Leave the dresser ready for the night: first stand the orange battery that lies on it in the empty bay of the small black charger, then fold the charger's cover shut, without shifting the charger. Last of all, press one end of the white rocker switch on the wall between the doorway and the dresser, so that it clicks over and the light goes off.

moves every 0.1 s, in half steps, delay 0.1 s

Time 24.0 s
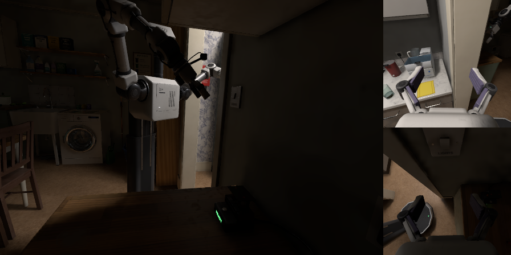C512 R511506424565575515522500403095e413423442 L582487539502507400401512499096e535450649

hold
hold
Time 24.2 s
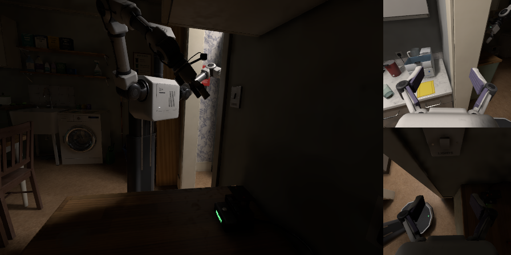C512 R511506424565575515522500403095e413423442 L582487539502507400401512499096e535450649

done
